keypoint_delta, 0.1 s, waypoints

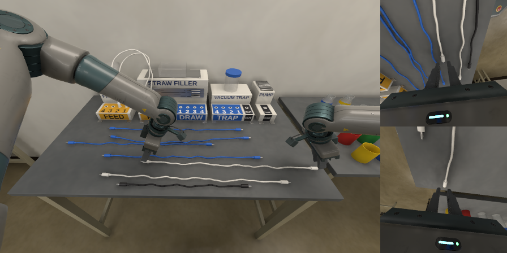R 507 514 337, 50 87 -3, 5 0 100, 22. L -184 515 372, -42 91 2, -6 0 -100, 23. Base. Camera 567, 0 69 73, 100 0 0

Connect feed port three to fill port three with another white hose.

R500520500499500500499501500 L501516500 B500501500
